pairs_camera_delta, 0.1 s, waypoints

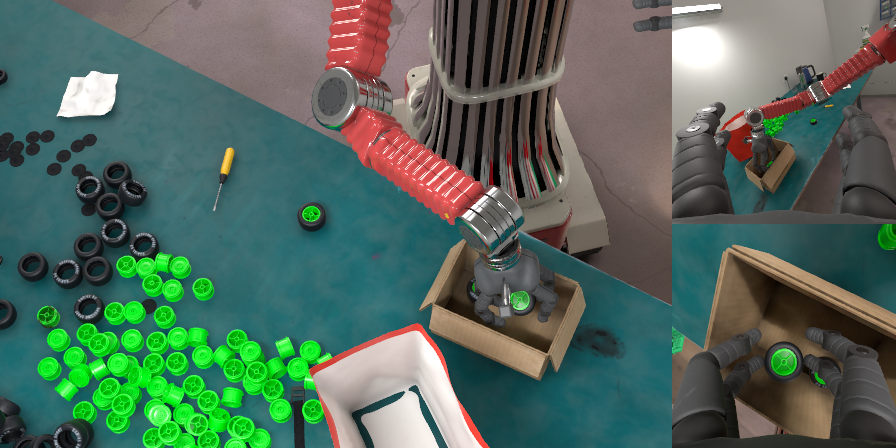R 285 130 1521, 32 58 75, -95 15 29, 48, tips 18 -32 146, 18 32 146, -18 32 147, -18 -32 147. L 451 -258 1350, -97 26 2, -14 -59 80, 126, tips 18 74 147, 18 -74 147, -18 -74 147, -18 74 147. Camera 2241, -7 -48 -88

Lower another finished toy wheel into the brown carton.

R: position x=+9 y=+17 z=+31 rotation rx=+0.6 ry=+0.3 rz=+0.0 grip=-1 thumb thumb_x=+0 thumb_y=+1 thumb_z=+0 index index_x=+0 index_y=+0 index_z=+0 middle middle_x=+0 middle_y=-3 middle_z=-1 ring ring_x=+0 ring_y=+4 ring_z=+0 | L: position x=+0 y=+0 z=+0 rotation rx=-0.1 ry=+0.0 rz=+0.0
